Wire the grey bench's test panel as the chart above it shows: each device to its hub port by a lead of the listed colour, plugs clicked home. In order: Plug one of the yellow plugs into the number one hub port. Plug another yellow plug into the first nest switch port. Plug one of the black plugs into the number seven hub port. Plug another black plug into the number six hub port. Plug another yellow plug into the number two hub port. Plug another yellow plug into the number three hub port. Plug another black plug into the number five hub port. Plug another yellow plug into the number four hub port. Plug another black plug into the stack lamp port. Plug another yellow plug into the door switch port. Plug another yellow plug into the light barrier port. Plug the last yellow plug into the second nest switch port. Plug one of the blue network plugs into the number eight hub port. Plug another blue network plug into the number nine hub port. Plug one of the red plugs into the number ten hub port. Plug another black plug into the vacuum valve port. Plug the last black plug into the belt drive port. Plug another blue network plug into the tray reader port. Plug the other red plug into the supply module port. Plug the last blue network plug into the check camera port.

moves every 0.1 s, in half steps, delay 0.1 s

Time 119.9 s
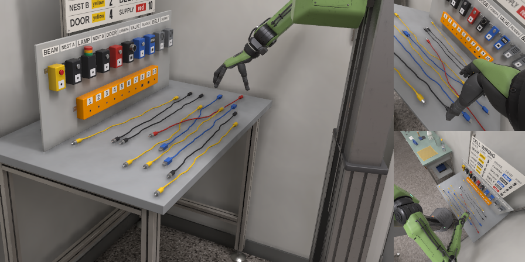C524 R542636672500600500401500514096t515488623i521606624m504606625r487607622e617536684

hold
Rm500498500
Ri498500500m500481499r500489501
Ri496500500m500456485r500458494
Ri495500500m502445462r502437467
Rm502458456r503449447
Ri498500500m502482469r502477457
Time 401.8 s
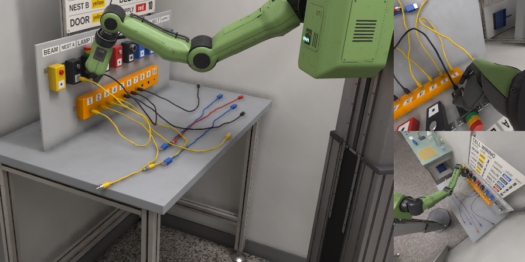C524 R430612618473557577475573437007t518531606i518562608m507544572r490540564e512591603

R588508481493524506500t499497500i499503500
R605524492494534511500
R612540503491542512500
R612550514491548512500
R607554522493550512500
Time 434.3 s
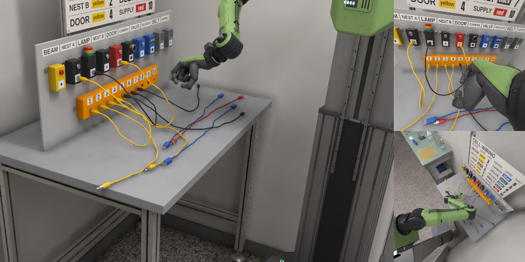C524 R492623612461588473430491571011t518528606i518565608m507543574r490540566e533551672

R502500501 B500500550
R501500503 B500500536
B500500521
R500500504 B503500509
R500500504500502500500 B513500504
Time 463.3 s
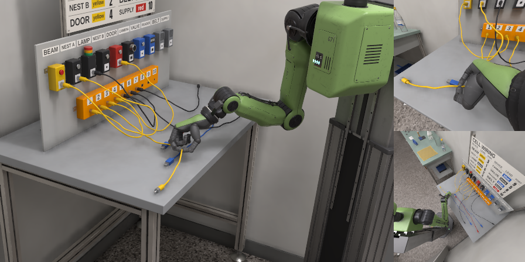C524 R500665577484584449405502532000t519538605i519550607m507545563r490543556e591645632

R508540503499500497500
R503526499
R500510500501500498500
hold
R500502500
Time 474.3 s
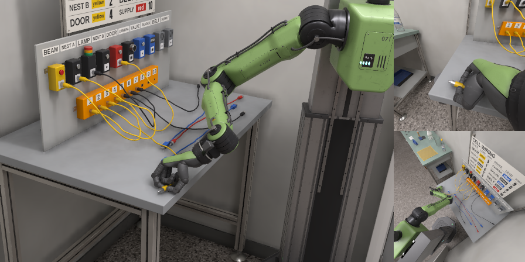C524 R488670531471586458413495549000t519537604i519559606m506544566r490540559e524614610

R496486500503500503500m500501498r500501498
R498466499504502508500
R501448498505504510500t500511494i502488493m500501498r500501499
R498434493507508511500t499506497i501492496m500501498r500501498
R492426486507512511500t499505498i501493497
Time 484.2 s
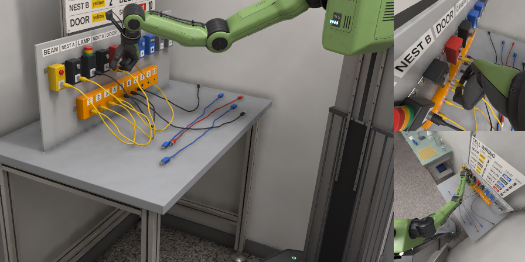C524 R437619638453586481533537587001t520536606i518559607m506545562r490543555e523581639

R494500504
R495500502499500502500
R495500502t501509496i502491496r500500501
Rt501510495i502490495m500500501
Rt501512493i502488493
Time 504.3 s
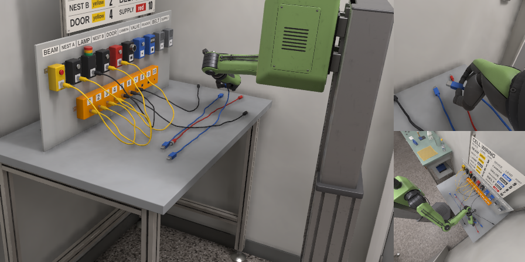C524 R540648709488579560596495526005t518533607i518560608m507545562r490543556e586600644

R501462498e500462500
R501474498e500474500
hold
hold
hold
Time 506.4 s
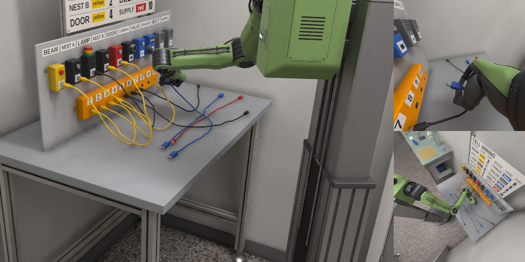C524 R481642685468580552581495558005t518533607i518560608m507545562r490543556e548595640

hold
hold
hold
R499502502499494497500
R497508503500488496500
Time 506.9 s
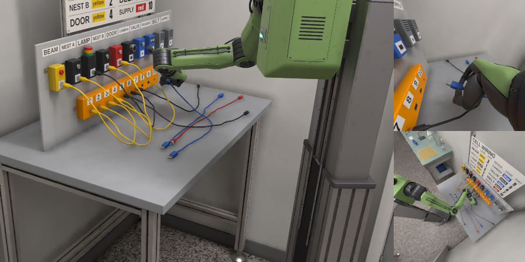C524 R482642685468580552581495558005t519533607i518560608m507545562r490543556e548595640

R492512505498482493500
R489516507496476492500
R482520508496468488500
R477524511495462485500
R469524514495458485500
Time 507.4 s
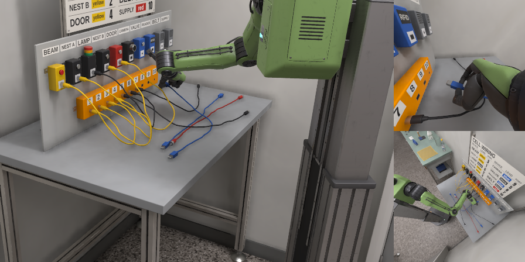C524 R479646687465584542566491574005t519533607i518560608m507545562r490543556e551594641

R463520514497460486500t501512494i502490495m500500501
R456514516495468490500t501514493i502488493
R454510515496478494500t501515492i503486492
R461506513496490499500t501517490i503484491
R473502509497498501500t502519489i504483490
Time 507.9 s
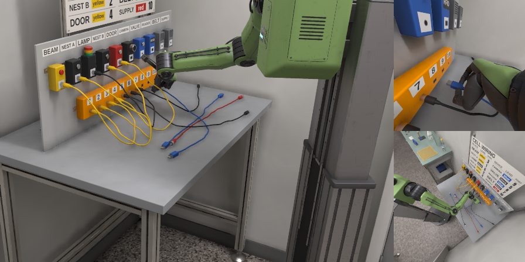C524 R469651691463589528542489590004t519533607i518560608m507545563r490543556e546595640

R487498506t502518490
R495498502499500502500t501514493i501487493m500500499r500501499
R500498500t501510495i502491495
hold
Rr500500501
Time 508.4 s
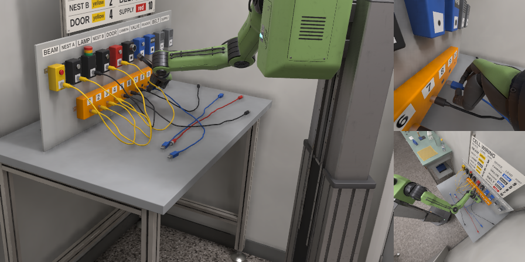C524 R466651692462589527542491590004t519533607i518559608m507545562r490544555e544595640

hold
hold
hold
R499498502501498503500
R497498501502494505500
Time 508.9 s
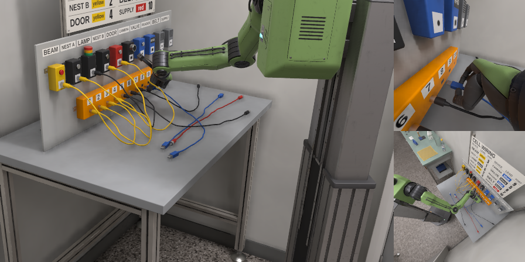C524 R466651692462588527542491590004t519533607i519559608m507545562r490544556e545595640

R495500502502494507500
R492500504500494506500
R490500505
R488500504499498502500
R488500504
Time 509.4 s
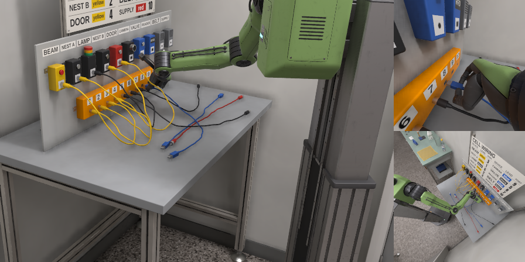C524 R463650693457586526539492592004t519533607i519559608m507545562r490544556e545594640

R490500505499500502500
R490498505
R490498503499500502500t501511494m500500501
R490496503t502513493i502489494
R489496502500498500500t502514492i502487492
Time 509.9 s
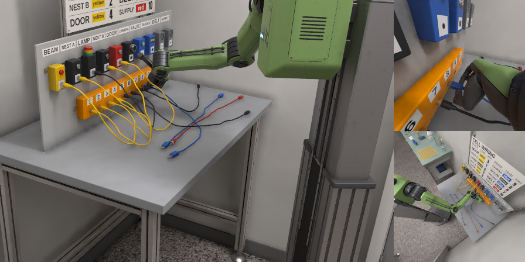C524 R462650694456586525539493592004t518533606i518560608m507545563r490544556e543595640

R489496502t503516491i503485491
Rt503518490i504483490
Rt503520489i504482489
hold
Rt502515492i503486492
Rt501505498i501495498
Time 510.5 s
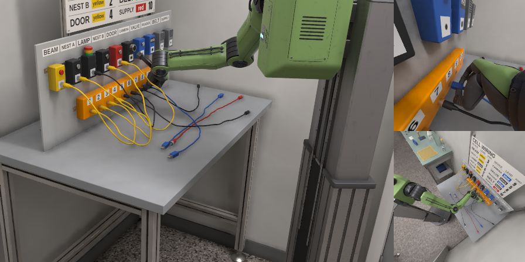C524 R462650694456586525538493592004t518534606i518560608m507545563r490544556e543595639

Rt500499500i499500500
Rt500497501i499502500
Rt500496500i499503500
R497498501t501496500i500503499
hold
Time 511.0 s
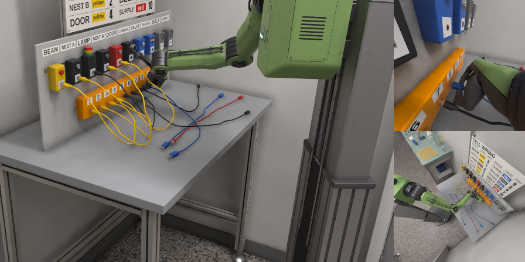C524 R461650694456586525538493592007t516532606i518563609m507545563r490544556e542595640

Rt502496501i500501500
R500500500500502500500
R508500496500504500500
R518500492t503496501
R526500488502506501500
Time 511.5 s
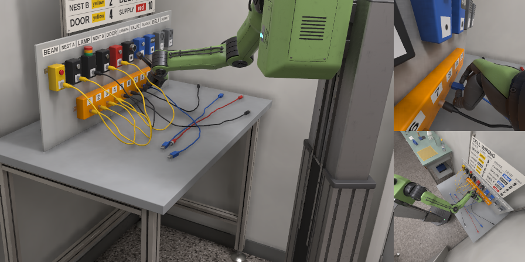C524 R462650694456586525539493592011t518529606i518564608m507545563r490544556e544595640

R526500488502506501500
R518498492t500499500
Rt499502500i500501500m500499504r500498503
R500500500t498503500m500499506r500499505
Rt498504500i500495500m500498511r500497510
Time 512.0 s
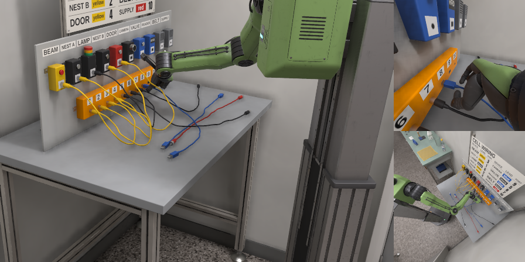C524 R466650692456586528542492591012t519528607i518565608m507545565r490542557e547594641

Rt499505500
Ri501494499
Ri501494499
Rt500502500i501494500
Rt500502499
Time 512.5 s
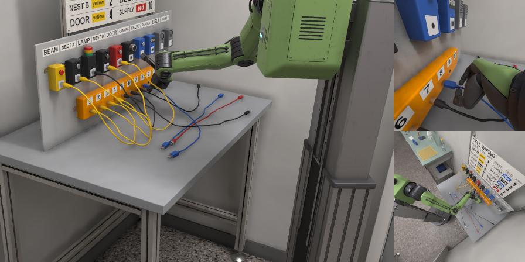C524 R466650692456586527542492591002t518533607i519557608m507543575r490540566e547594641

Rt500503500i500495500
Rt500503500
Rt500504500i500499500
R500500500t500502498i501496498
Rt500504498i501494497m500501498r500500498
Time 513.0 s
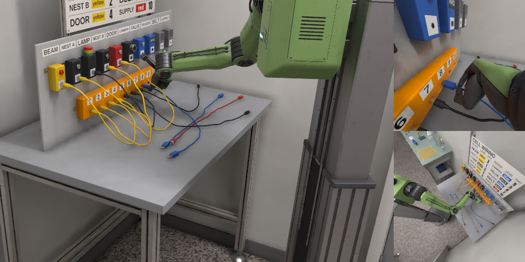C524 R466650692456586527542492591000t517537607i519553609m507543575r490540566e547594641

R495500502m500500498
R489500507499500502500t501504498i501494497m500500497r500500497
R485500507t501505497i501494496m500500497r500501498
R478498507499498502500t502506497i502493496r500501498
R478498509t503507497i502492495
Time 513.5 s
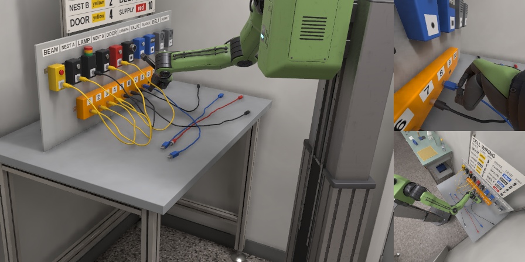C524 R465651693456586527542493590000t515536606i519552609m507543571r490541563e545594640

R479498509498498499500
R474496507t501509496i499490494m500500499r500500499
R468494505
R466492505t502511495m500500498r500500498
R471494502t503511495i499490494
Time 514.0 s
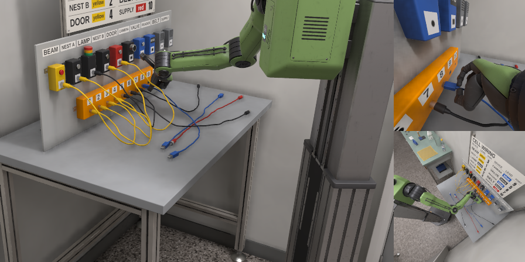C524 R465651694457586526542493590000t515535606i521552607m507544569r490541562e543595639

R479494499500496500500
R488496493t503511495i500489494m500500499
R495498492t503508496i500493495m500500501r500500501
R495498496500500500500t502500499i499503498m499500504r500499504
R496498499t502494501i498510499m499500506r500499505
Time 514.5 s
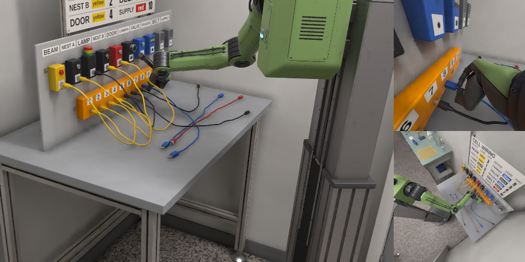C524 R464651693457586526541493591000t516536606i520553608m507544568r490541561e544595640

Rt501493501i498511500r500499505
Ri498510501m500500503
R501500503r500500501
Ri499501500
Ri500499500
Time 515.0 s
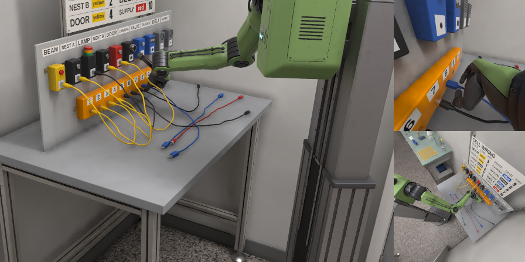C524 R463651693457586526542493591010t517529606i518566608m506543574r490540566e544595640

R499498497
hold
Ri500499500
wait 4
R499500497
hold
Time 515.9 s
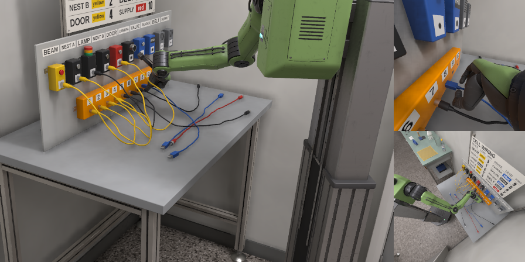C524 R464650693457586527542493591010t517529607i518565608m506543574r490540566e544595640

hold
hold
R503500499
hold
R505500498
R503500497501500503500
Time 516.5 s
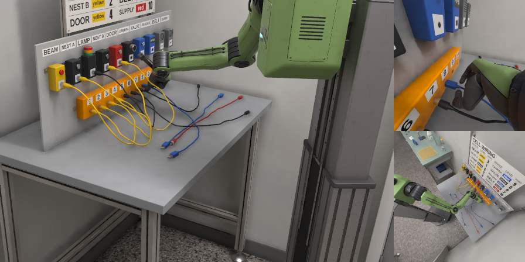C524 R464651693457586527542493591010t517529607i518565608m506543574r490540566e544595640

Rt500505500i500495500
hold
Ri501495500
Rt500502500i501494500
hold
